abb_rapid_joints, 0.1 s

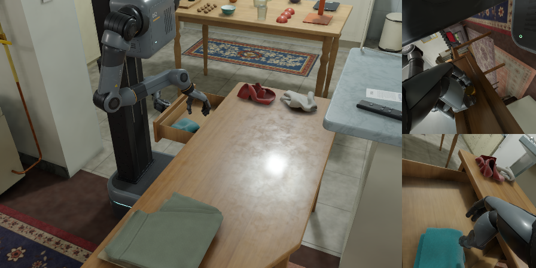R joints -10 26 -69 119 -17 -64 34, 261 34 703, -9 -5 -99, 78 61 -10, 50, tips 17 13 123, 27 80 125, 6 80 125, -16 80 121. L joints -62 17 -30 79 -28 57 -80, 81 108 633, 96 -5 -29, 5 100 0, 14, tips 16 -29 123, 25 -63 125, 6 -54 125, -13 -53 121. Torso joints 639. Base. Camera 884 -1415 1657, -32 76 -57, 93 38 -1
T_ROB_R: MoveAbsJ [-10.0,26.2,-69.3,118.9,-16.5,-64.4,34.5], vmax, fine, tool0;
T_ROB_R: g_MoveTo 50.0;
T_ROB_R: Set_thumb [16.6,13.5,123.4];
T_ROB_R: Set_index [26.6,80.0,124.9];
T_ROB_R: Set_middle [5.6,80.0,124.8];
T_ROB_R: Set_ring [-15.6,80.4,121.2];
T_ROB_L: MoveAbsJ [-61.6,16.6,-30.3,79.3,-28.5,57.4,-80.2], vmax, fine, tool0;
T_ROB_L: g_MoveTo 13.7;
T_ROB_L: Set_thumb [16.0,-28.7,122.9];
T_ROB_L: Set_index [25.0,-63.4,124.6];
T_ROB_L: Set_middle [5.6,-54.4,124.7];
T_ROB_L: Set_ring [-13.1,-53.2,121.1];
Set_torso [639.2];
Set_base [0.0,0.0,0.0];

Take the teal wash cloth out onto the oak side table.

T_ROB_R: MoveAbsJ [-12.0,24.8,-68.8,118.3,-20.0,-65.7,37.7], vmax, fine, tool0;
T_ROB_R: g_MoveTo 50.4;
T_ROB_R: Set_thumb [16.9,13.2,123.8];
T_ROB_R: Set_index [26.8,80.2,124.9];
T_ROB_R: Set_middle [5.6,80.2,124.8];
T_ROB_R: Set_ring [-15.1,80.6,121.3];
T_ROB_L: MoveAbsJ [-61.8,16.5,-30.4,79.3,-28.5,57.3,-80.3], vmax, fine, tool0;
T_ROB_L: g_MoveTo 0.1;
T_ROB_L: Set_thumb [21.0,-60.4,110.3];
T_ROB_L: Set_index [23.0,-43.5,116.7];
T_ROB_L: Set_middle [5.6,-44.9,119.8];
T_ROB_L: Set_ring [-13.6,-53.9,121.1];
